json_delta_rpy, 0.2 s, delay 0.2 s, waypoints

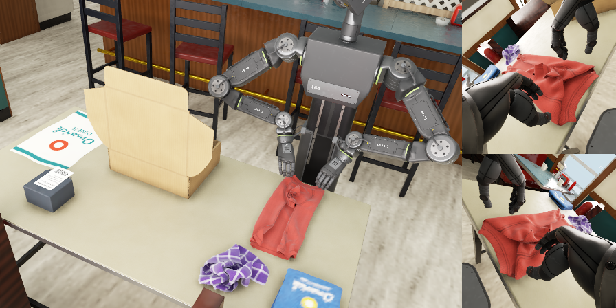R 269 -70 67, -5 12 -99, 90 43 1, 36, tips 13 15 104, 18 64 105, 3 64 105, -10 64 102, -23 66 91. L 267 68 67, -6 -12 -99, -91 42 0, 35, tips 12 -15 104, 18 -63 105, 3 -63 105, -11 -64 102, -23 -65 92. Base. Camera 1571 153 1031, -77 -28 -58, -40 91 9

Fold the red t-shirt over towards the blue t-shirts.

{"right": {"position": {"x": -13.9, "y": 5.0, "z": -23.6}, "rotation": {"roll": 0.0, "pitch": 0.2, "yaw": -0.4}, "thumb": {"thumb_x": 0.1, "thumb_y": 0.3, "thumb_z": 0.0}, "index": {"index_x": 0.0, "index_y": -0.6, "index_z": -0.1}, "middle": {"middle_x": 0.0, "middle_y": -0.5, "middle_z": 0.0}, "ring": {"ring_x": 0.0, "ring_y": -0.5, "ring_z": 0.0}, "little": {"little_x": 0.0, "little_y": -0.3, "little_z": 0.0}}, "left": {"position": {"x": -9.4, "y": -2.2, "z": -23.1}, "rotation": {"roll": -0.3, "pitch": -0.3, "yaw": 0.5}, "thumb": {"thumb_x": 0.1, "thumb_y": -0.4, "thumb_z": 0.0}, "index": {"index_x": 0.0, "index_y": 0.6, "index_z": 0.0}, "middle": {"middle_x": 0.0, "middle_y": 0.5, "middle_z": 0.0}, "little": {"little_x": 0.1, "little_y": -0.2, "little_z": 0.0}}, "base": {"forward": 0.6, "left": 0.2, "turn_left": 0.0}}
